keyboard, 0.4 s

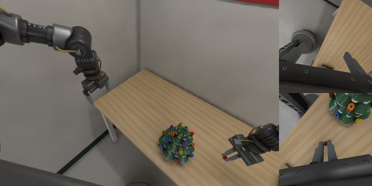R 410 625 162, -33 94 -7, -23 0 97, 11. L -206 474 422, 0 100 0, 52 0 85, 110. Base. Camera 812, 0 74 67, 100 0 0

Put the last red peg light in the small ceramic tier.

R> a83 r40 w66 e7 x3
